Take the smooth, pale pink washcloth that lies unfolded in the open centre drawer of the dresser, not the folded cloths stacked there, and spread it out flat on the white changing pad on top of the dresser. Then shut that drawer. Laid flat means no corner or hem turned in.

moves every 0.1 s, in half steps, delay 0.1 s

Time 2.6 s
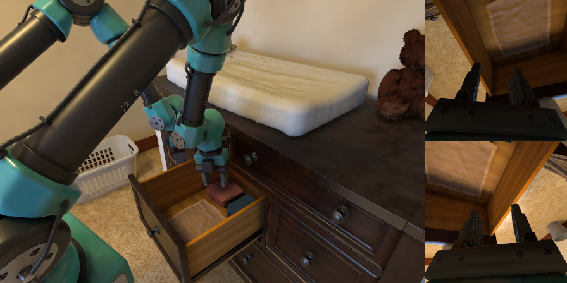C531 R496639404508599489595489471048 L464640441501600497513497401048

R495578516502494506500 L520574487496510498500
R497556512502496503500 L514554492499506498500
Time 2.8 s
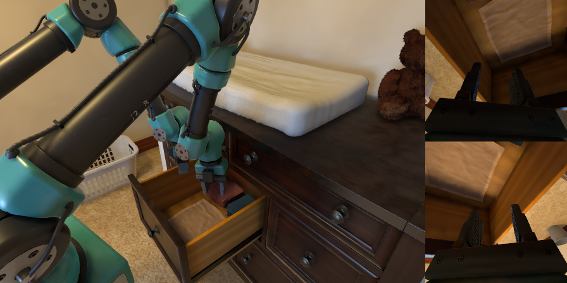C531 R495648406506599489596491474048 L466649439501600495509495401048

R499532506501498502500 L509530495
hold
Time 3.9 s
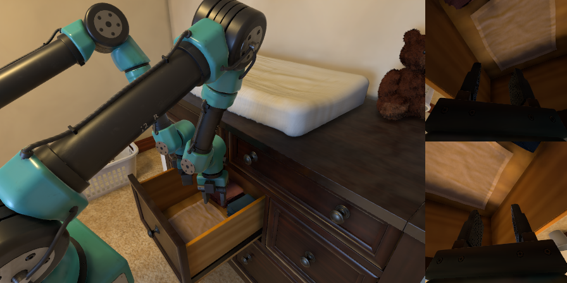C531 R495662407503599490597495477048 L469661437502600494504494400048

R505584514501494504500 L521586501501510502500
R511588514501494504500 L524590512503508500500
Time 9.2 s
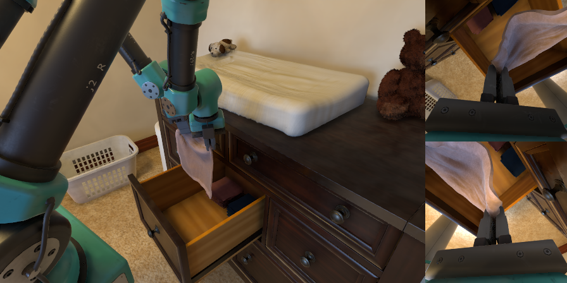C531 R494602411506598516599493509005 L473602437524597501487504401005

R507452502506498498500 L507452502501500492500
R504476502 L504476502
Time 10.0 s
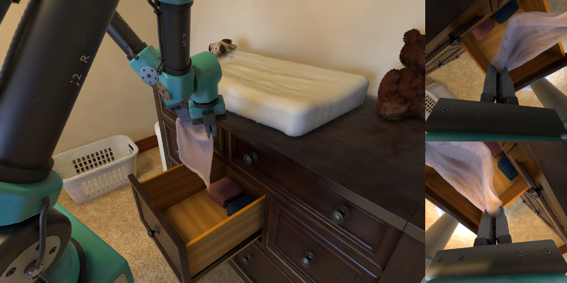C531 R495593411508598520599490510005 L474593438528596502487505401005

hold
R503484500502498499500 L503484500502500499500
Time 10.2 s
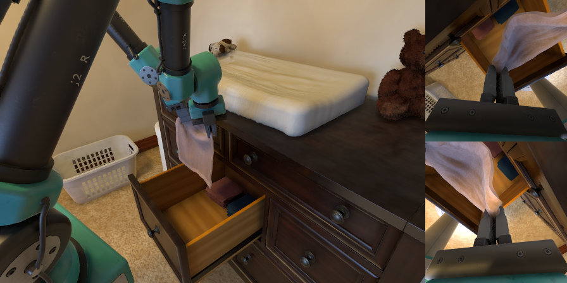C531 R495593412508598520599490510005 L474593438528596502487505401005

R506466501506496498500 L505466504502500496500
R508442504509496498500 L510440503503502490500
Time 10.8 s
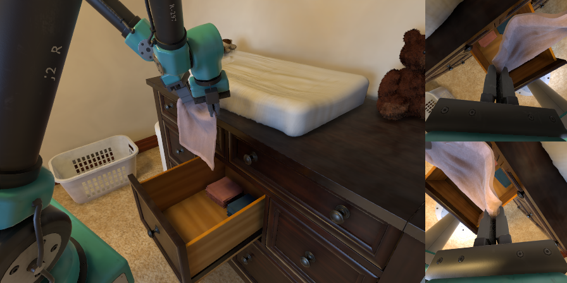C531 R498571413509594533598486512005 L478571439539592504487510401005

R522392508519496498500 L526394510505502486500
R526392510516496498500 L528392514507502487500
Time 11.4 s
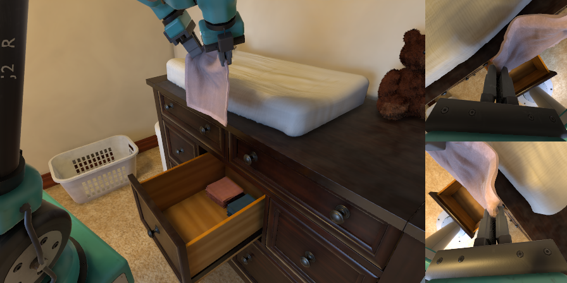C531 R509537418509586550597482514005 L489537445552585510487519403005

R565426541513494500500 L562426538514502489500
R575446553512494499500 L572446550515500491500
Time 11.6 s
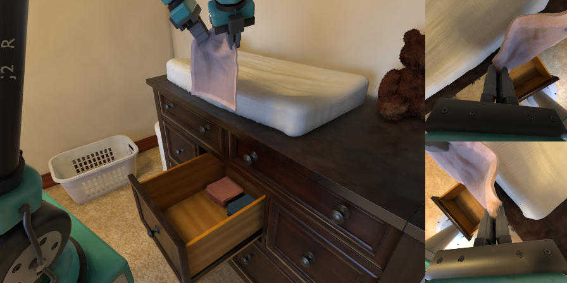C531 R514530421508584554597482515005 L494530448554583513487523404005

R578468561510494497500 L574468556515498491500
R579500565506494498500 L573500562515498493500
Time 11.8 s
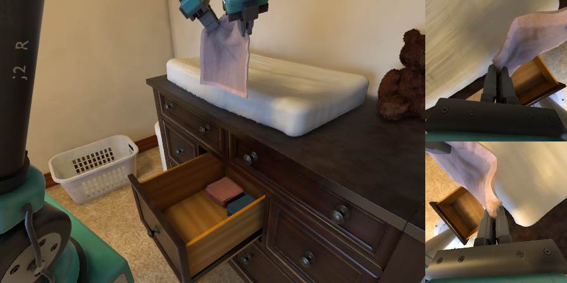C531 R524525429507581558597480517005 L504525455557580518488530405005

R574524566504494499500 L569524563513498497500
R563546562503494498500 L559548560511498501500
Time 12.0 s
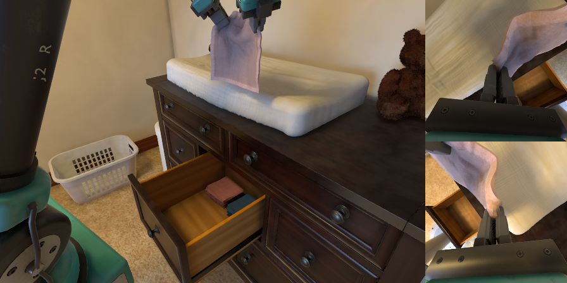C531 R531526434506581558596480518005 L510526460558579521489534407005

R553556555500496497500 L550556555511498501500
R546558550500496497500 L544560550510498503500
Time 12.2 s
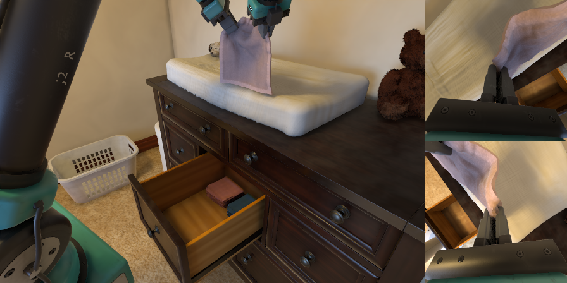C531 R537531440505580559596479520005 L516531466557578525489537408005

R548558552500496497500 L545560548510498503500
R546556550502496496500 L545560548510498503500
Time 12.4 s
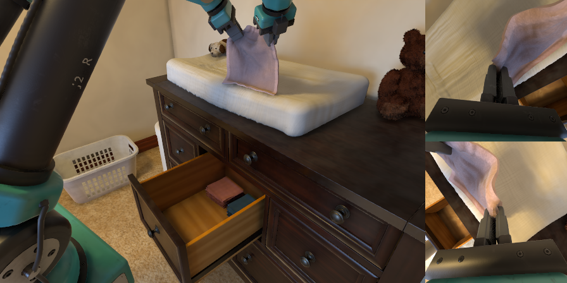C531 R543539447505580559595478522005 L522539473556578528489541409005

R546558550501498494500 L545562551510496503500
R546556550502498493500 L544560550511496501500
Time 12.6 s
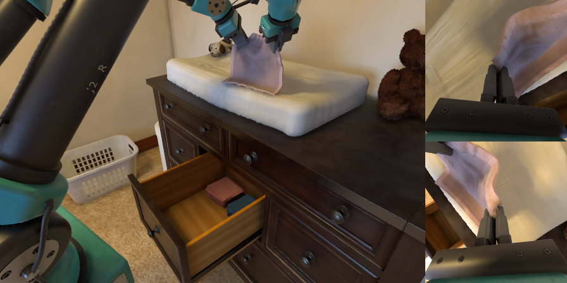C531 R547544451505580560595477523005 L526544477555578531490543410005

R548556552501498492500 L544558550511496501500
R548558552503500490500 L544560550511496501500
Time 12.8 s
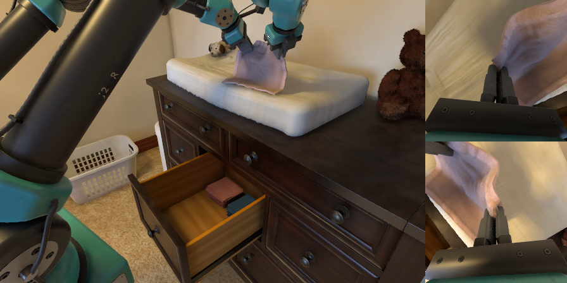C531 R553550457507580560594475523005 L530550482554577535491546412005

R544556550503502490500 L542558548513496500500
R545552548503502488500 L544554547513496497500
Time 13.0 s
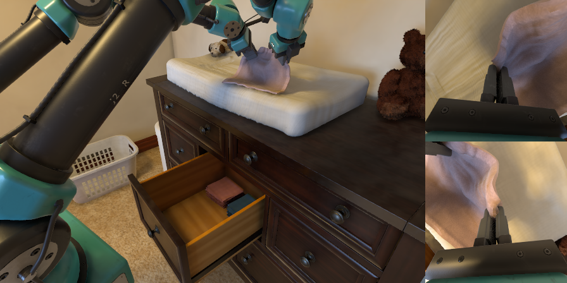C531 R558556463509579560593471523005 L535557488553576538491550414005

R546548550505502486500 L541548546513494497500
R544546547505502486500 L538542542513494497500
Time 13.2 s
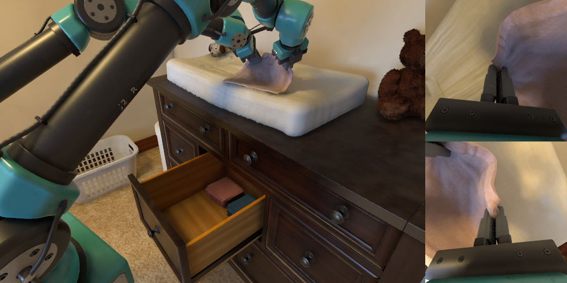C531 R564563469514578561591466522005 L541564494552573544494555416005

R537542537504502489500 L530536532510496497500
R523536523504502492500 L520532522508496497500
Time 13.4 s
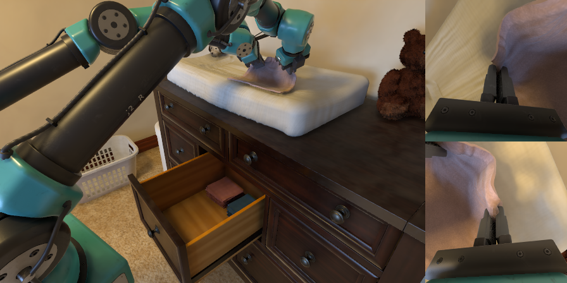C531 R567567473517577562590463521005 L544567497552571547495557418005

R511534511 L510532513
R504530505 L504530505
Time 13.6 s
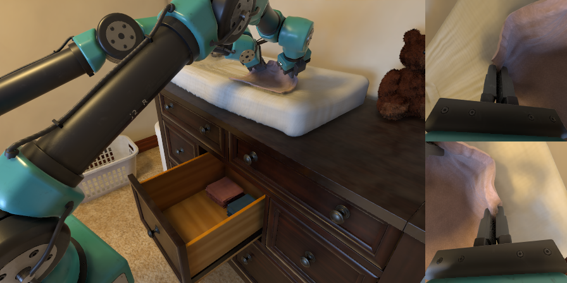C531 R569571475519575563590460520005 L546571499552570549497559419005

R500526500 L500526500
R499510498 L499512498
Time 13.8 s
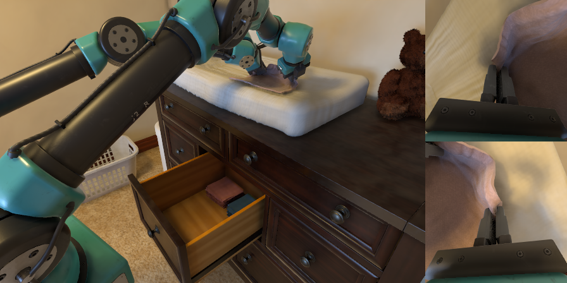C531 R569574475519575563590460520005 L546574499552570549497559419005

R500504500
hold
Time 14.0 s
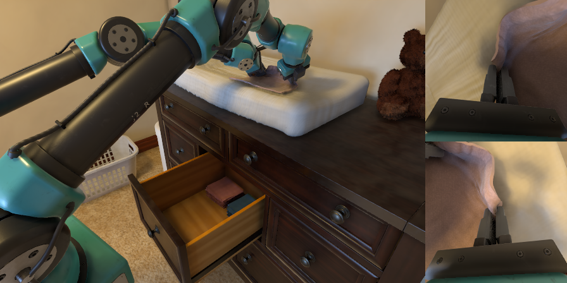C531 R569575475519575563590460520005 L546575499552570549497559419005

hold
R503498500500502500531 L501496504500500500531
R508496501 L501494507
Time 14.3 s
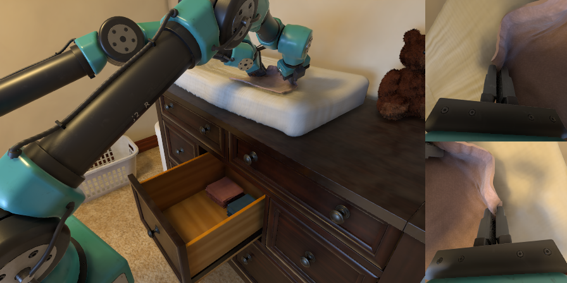C531 R569575475519575563590461520005 L546575499552570549497559419005

R512494503 L500494510
R512494503 L499492511
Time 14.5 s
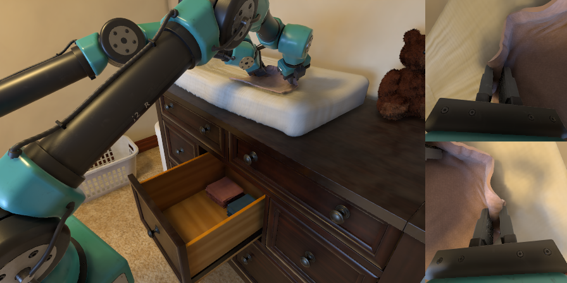C531 R571574475520575563590461519023 L546574500552570549497559419022

R510496503 L499494508
R506496501500498500500 L501492504
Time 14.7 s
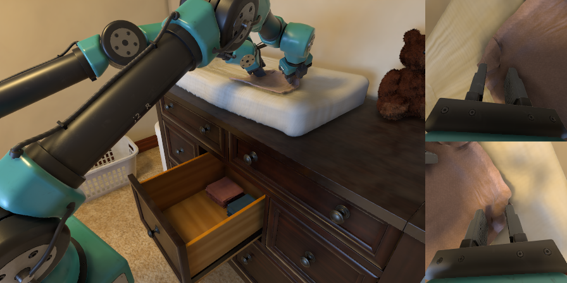C531 R572573476520575563590461519036 L546573501552570549497559419036

R503486498499496496500 L500484503500502497500
R500472497497494492500 L497472500502504496500
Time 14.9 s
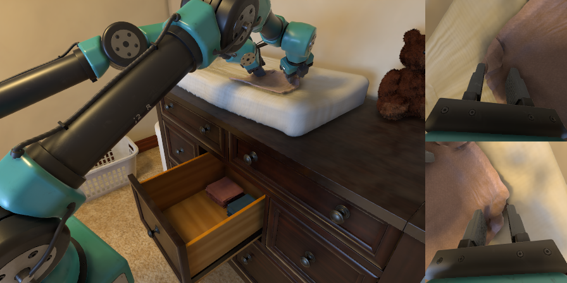C531 R572573476519575563590461520036 L546572502552570549497559419036

R498462497495492491500 L496464498504504495500
R499464496495490491500 L498464497504504495500
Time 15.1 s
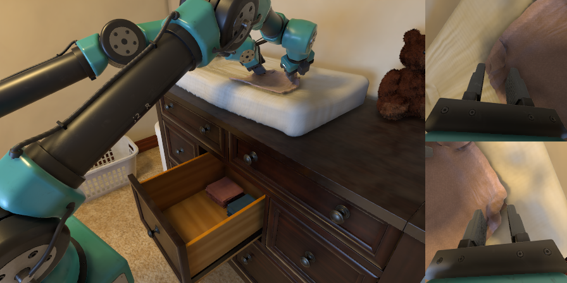C531 R572569476520576562588458523036 L545569502555568549497560420036

R499474496 L498476497500504497500
R499492498500498497500
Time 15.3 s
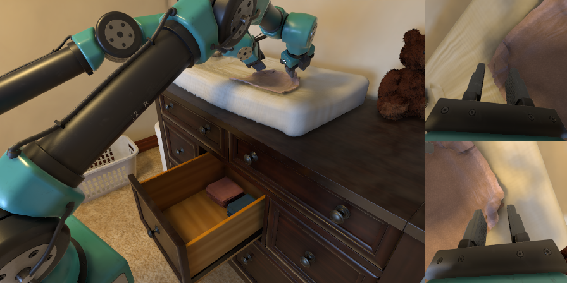C531 R572566475520576562586456526036 L545566501556567549497561421036

L500500500500500500500
L500500500
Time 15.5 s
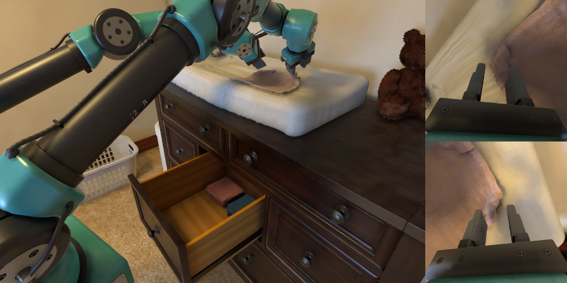C531 R572565475521576562585455527036 L545564501557567548496560420036

hold
R501498502501502502464 L500500500500500500464
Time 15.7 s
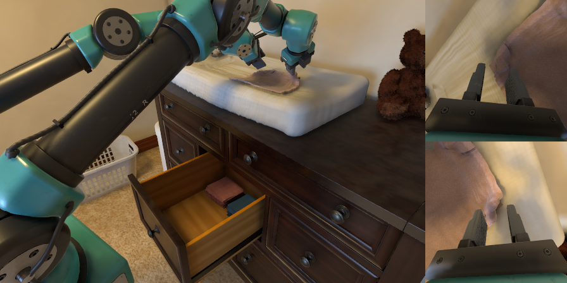C531 R572565475521576562585455527036 L545564501557567548497561421036

R504488505504506505500 L497490502503500500500
R506476508506510508500 L494478505504502502500
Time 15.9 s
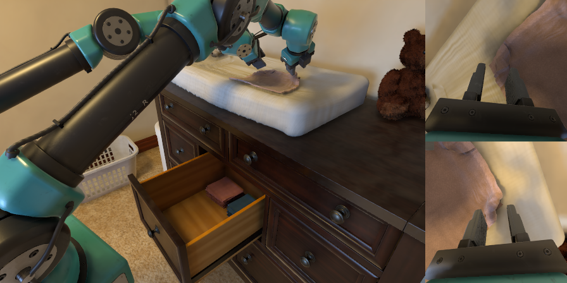C531 R572565475521575562586455526031 L545564501557566548497561421027

R510472513508518514500 L493472508507504502500
R514476517511522517500 L496476511508504501500
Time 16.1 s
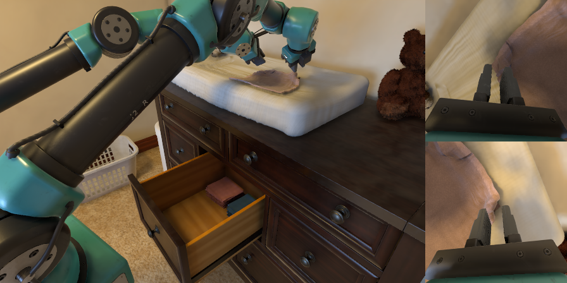C531 R573562476521574563588458520013 L544561502557566549495562422009

R514488522512524519500 L501490514510504500500
R516504523510526520500 L509506518512506499500
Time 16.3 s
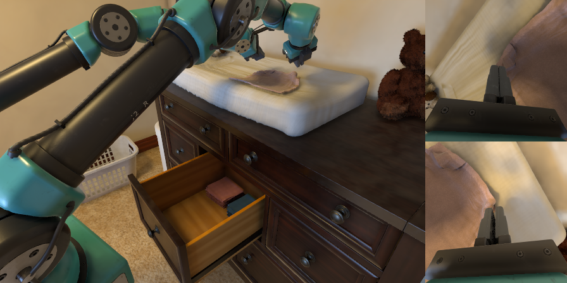C531 R575559478522573565592463510000 L544559503558564551494565424000

R517526525510524520500 L521530524511506494500
R514538522509522518500 L529542528510506490500
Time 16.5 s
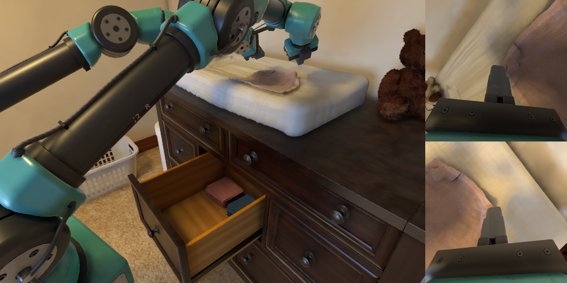C531 R576560480522573565595469502000 L545560505559563552493567427000

R511546517505516514500 L528550526510506490500
R506542511503510508500 L520544520508504491500
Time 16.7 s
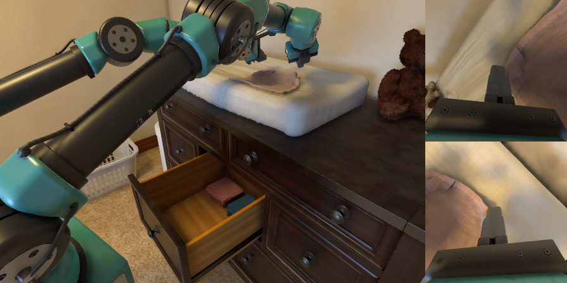C531 R578565483523572566597477492000 L549566508563558552494571430000

R505536506501506504500 L513538513
R501530502 L506530505503500498500
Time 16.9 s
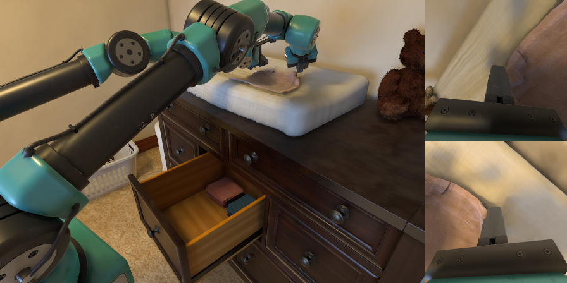C531 R578570484523572566597479489000 L550570510565554553495573432000

R500526500 L501524502
R502518499502500499500 L497518500500500500500
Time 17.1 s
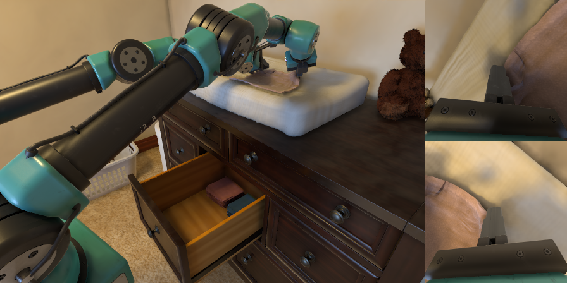C531 R578573484523572565597480488000 L551573510565554554495574432000

R510510497502502499500 L498514504500502500500
R519500492502504499500 L501510512502504496500
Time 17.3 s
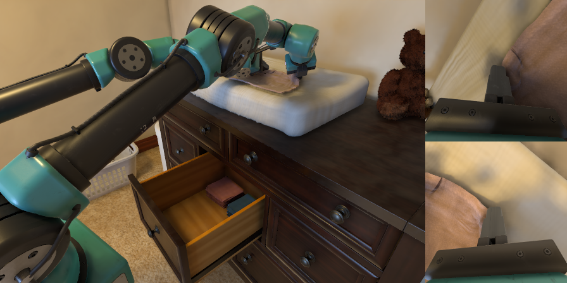C531 R579574484524572566597479488000 L551574510565554553494574433000

R527500492504504499500 L504506518504506492500
R531500494506504498500 L502504522505508491500
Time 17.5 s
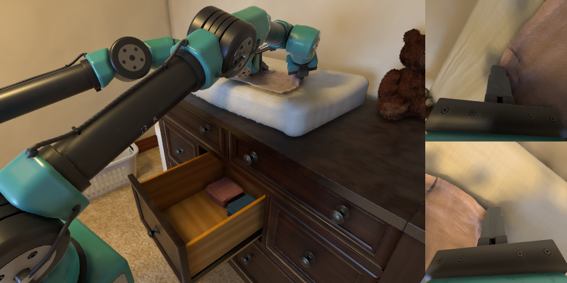C531 R581574483525571566597479486000 L550574511565554553493574433000

R529498492505506496500 L503504520505508491500
R529496492504506495500 L502504519507508492500
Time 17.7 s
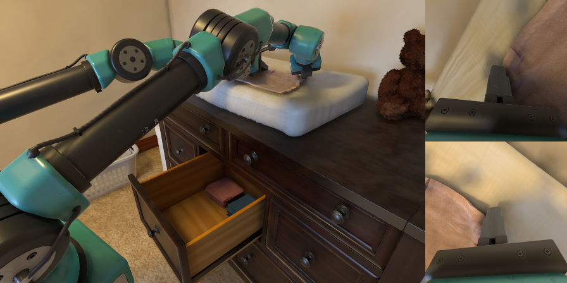C531 R584574483526569567596479484000 L550574513567552553493576435000

R527490492502502493500 L499498516509506498500
R518482494501500492500 L496492511509502505500
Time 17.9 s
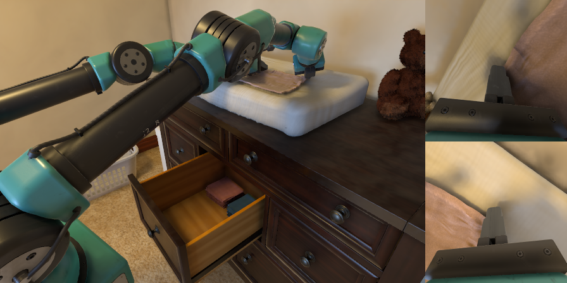C531 R587573481529568568596477482000 L550574514569550553492577437000

R506476495497496490500 L496478501513496510500
R495472496494494489500 L495470496514492512500
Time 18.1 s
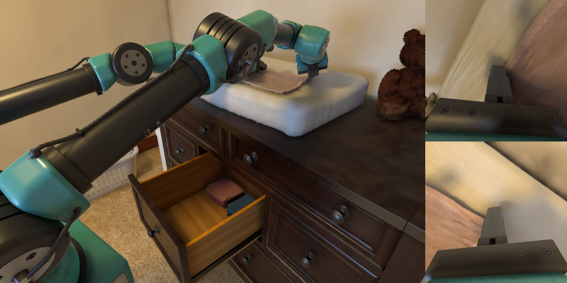C531 R589571481531567568595474482000 L550573515567550555490579440000

R489472499495494491500 L495470491514492512500
R489474499494494492500 L497472490513492510500
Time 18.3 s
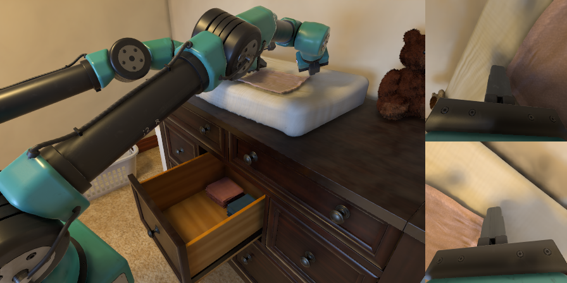C531 R588568481532567567594470486000 L549570514563550560488582444000

R493488501 L498484494509496505500
R497494500499498498500 L500492497
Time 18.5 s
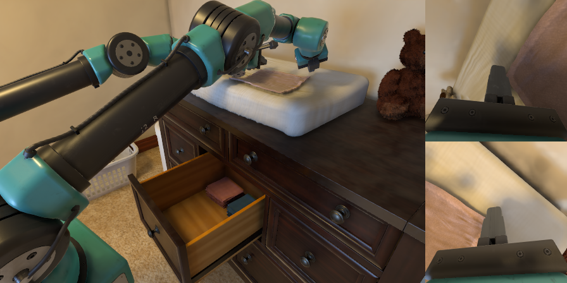C531 R587566480532568566594468488000 L549568513560549563487584447000

hold
hold
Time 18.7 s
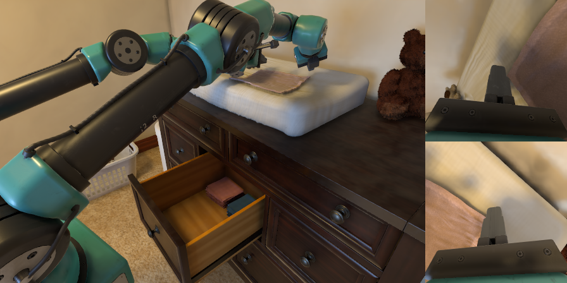C531 R587565480532568566594467489000 L549567513559549564486585449000

R492488496498496497500 L494488499505498504500
R479474489492492493500 L488472497509496505500
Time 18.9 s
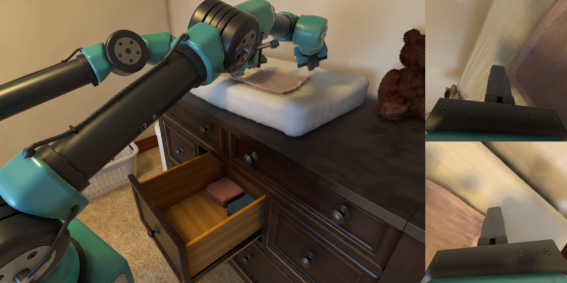C531 R587565480532568566594467489000 L549567513560549564486585449000

R460460481485486491500 L478452494513494507500
R444456473480480488500 L473446491517496509500
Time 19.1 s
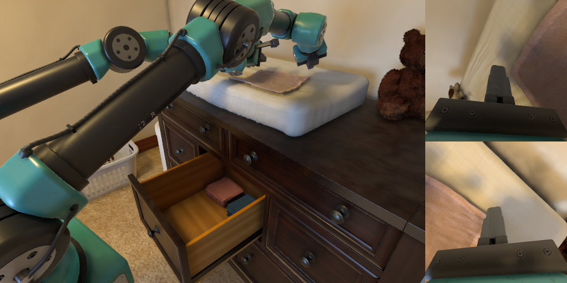C531 R585563479532569566593465492000 L547564513558547567485586451000

R429460464479476489500 L468450492515498506500
R414472455475474491500 L466458496509498505500
